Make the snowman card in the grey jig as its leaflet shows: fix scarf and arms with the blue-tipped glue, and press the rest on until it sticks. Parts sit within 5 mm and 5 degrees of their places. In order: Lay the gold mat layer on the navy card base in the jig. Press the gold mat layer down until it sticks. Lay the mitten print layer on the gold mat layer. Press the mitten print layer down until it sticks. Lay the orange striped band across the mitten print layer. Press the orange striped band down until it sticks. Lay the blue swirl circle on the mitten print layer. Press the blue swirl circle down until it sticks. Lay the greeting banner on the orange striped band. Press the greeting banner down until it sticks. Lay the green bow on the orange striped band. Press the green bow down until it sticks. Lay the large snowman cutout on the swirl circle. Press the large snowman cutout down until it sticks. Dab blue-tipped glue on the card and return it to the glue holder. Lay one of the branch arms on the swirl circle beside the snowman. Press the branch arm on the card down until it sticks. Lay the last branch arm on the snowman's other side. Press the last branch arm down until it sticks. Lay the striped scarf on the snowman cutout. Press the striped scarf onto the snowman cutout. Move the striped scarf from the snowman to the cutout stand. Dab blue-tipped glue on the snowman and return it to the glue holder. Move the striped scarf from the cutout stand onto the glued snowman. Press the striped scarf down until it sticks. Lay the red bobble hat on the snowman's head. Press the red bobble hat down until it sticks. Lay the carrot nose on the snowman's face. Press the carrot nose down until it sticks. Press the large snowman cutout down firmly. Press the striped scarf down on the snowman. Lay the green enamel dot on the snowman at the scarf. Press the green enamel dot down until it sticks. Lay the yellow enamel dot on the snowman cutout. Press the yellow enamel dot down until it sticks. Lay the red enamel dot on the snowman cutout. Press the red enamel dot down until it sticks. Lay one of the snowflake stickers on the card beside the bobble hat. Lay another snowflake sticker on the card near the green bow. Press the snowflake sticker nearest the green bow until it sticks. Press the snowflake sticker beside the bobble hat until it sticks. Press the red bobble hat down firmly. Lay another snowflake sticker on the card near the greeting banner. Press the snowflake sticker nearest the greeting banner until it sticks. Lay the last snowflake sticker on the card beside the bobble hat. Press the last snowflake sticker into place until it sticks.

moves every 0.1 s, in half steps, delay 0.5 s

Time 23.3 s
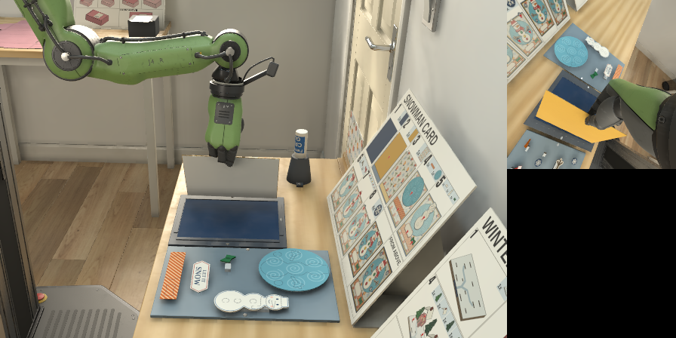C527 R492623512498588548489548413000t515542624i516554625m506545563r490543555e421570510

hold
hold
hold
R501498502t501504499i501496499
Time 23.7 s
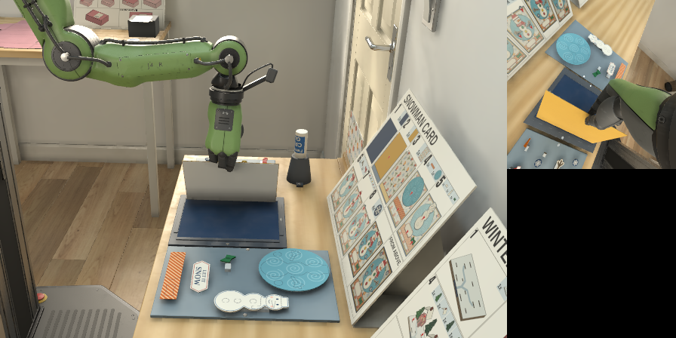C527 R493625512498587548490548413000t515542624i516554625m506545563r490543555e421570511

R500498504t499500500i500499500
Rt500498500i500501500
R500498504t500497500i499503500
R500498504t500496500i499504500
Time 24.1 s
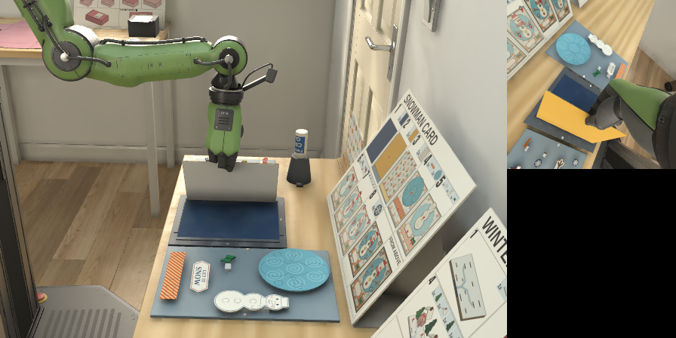C527 R492625512498587548490548413000t515542624i516554625m506545563r490543555e421570511

R500498504t500491500i499509500m500500502r500499503
R500498504500500500500t500488500i499513499m500497504r500499505
R498498505i499513499m500500505r500499505
R499498507i499509499m500500504r500499505
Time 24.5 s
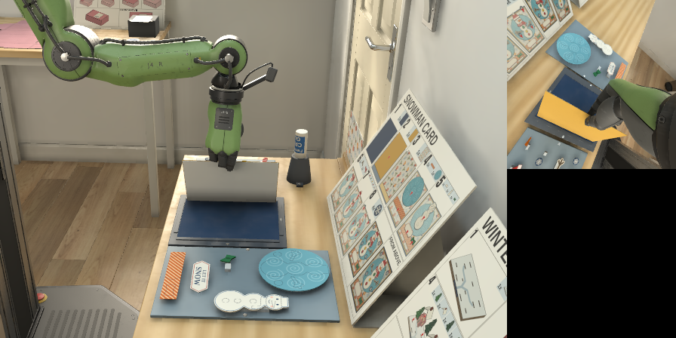C527 R492625513498587549490548413000t515541625i516555626m506545563r490543555e421570511

R501498506500500500500m500502505r500499505
R501498506m500500506r500499504
R500498504500500500500i500499500r500499503
Rm500499503
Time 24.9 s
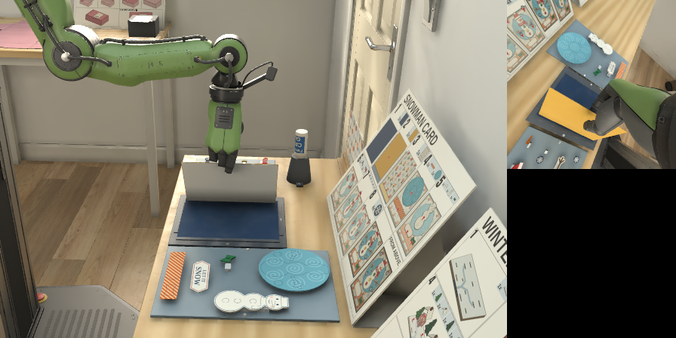C527 R492625514498587549490549413009t515531625i515566625m506543566r490542559e421570511

Ri501497501
Ri501496501
hold
Ri500497500
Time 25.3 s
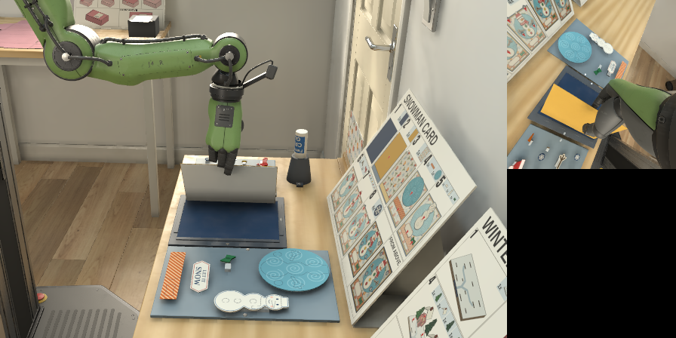C527 R493624515498587550490549413016t515527625i514573625m506544572r490541565e421570512

Ri500498500
Ri500498500
hold
hold
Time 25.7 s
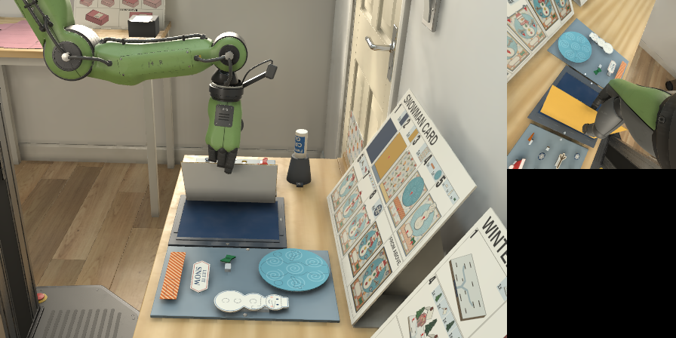C527 R492624515498587550490549414014t515527625i515570625m506543574r490540566e421570512

Ri499499500
hold
R503502496i499500500
R504500500
R502492512502500499500
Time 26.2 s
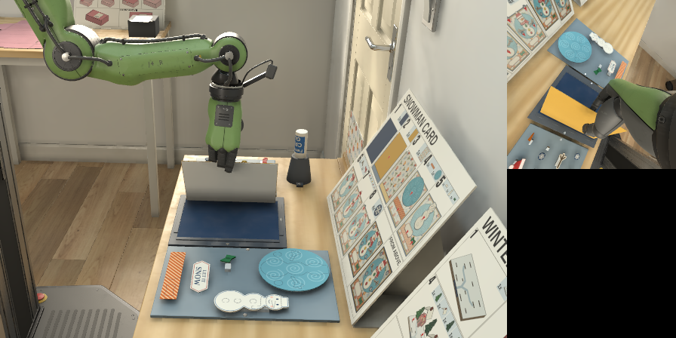C527 R492624515498587550490549414013t515527625i516567626m506543574r490540566e421570512

R501488527504500500500
R500490530504500500500
R500494525504500500500i500501500
R501502518
R499506512
R499506507i500502500
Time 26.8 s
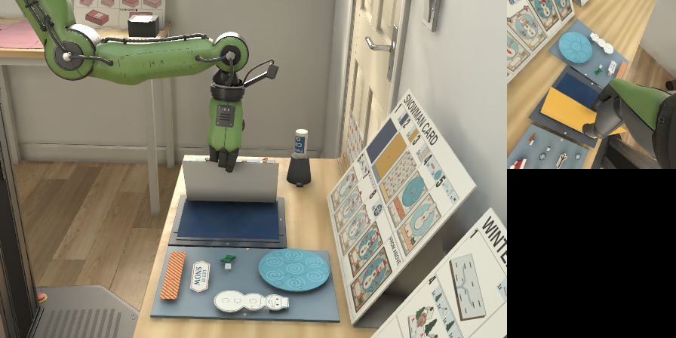C527 R493624515498587550491550414013t515527625i515567626m507543574r490540566e421570512

hold
R501500502500500500500i500499500
hold
hold
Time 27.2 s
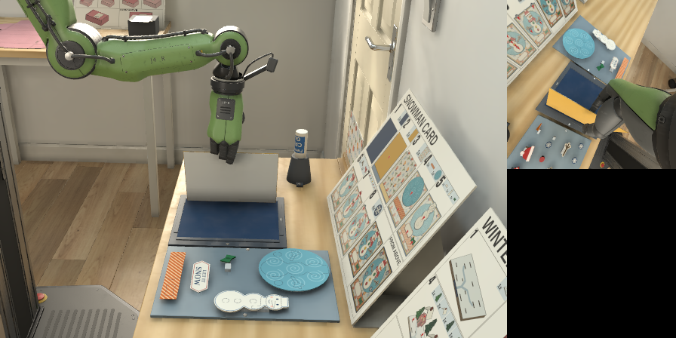C527 R493622520499585552491552415013t515527625i515566625m507543574r490540566e421570515

hold
hold
hold
R497502495499504494500
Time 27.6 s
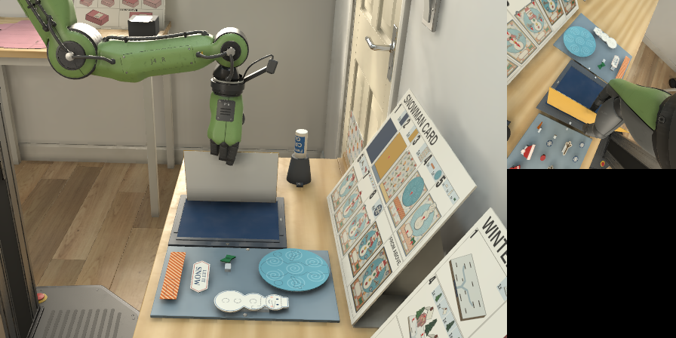C527 R493623521498585553490552415013t515527625i515568625m506543574r490540566e421570515

R496502488497510486500
R493504483497512481500
R495502482498512479500
R495504482498512479500
R497506481498514479500
R497508477498514479500
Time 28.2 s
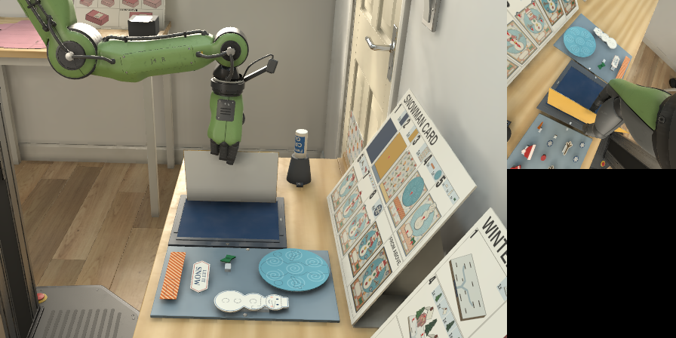C527 R493623521500585553491552415013t515527625i515567625m506543574r490540566e421570515

R495510473498512479500
R494514467497512481500
R494520464497512481500
R495526462498512479500
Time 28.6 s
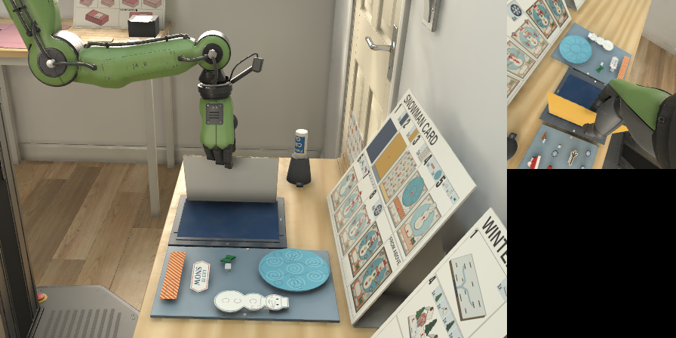C527 R493624517517585550491552415013t515527625i515567625m506543574r490540566e412574513

R495534457498512479500
R496542454498510483500
R495550457498508488500
R497556461498506492500
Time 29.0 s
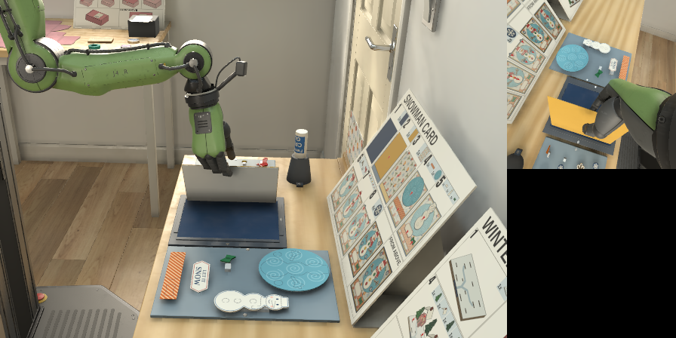C527 R492626512533582546490552415013t515527625i515567625m506543574r490540566e404575509

R498560467499504494500
R498552476
R498542483
R500534487
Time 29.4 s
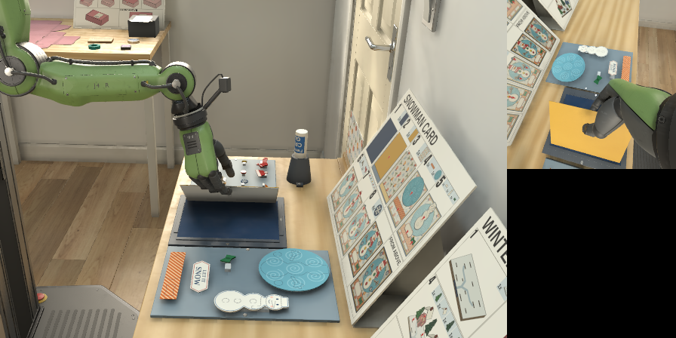C527 R492632503548577542491552415013t515527625i515567625m506543574r490540566e397576504

R501530488499502498500
R500518487
R498506488500502496500
R500500487500504496500
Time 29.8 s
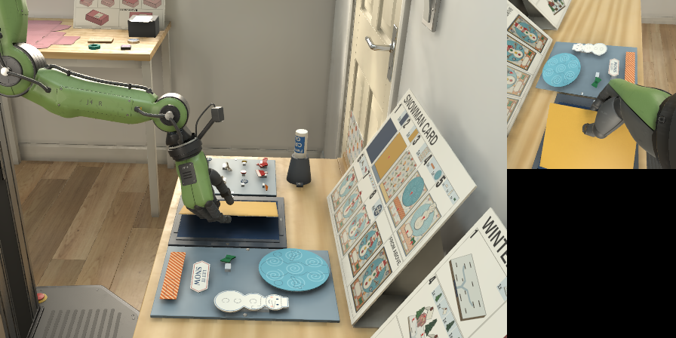C527 R492644497552575540491551415013t515527625i515567625m506543574r490540566e397575502

R498500488
R500500491499502498500
hold
hold
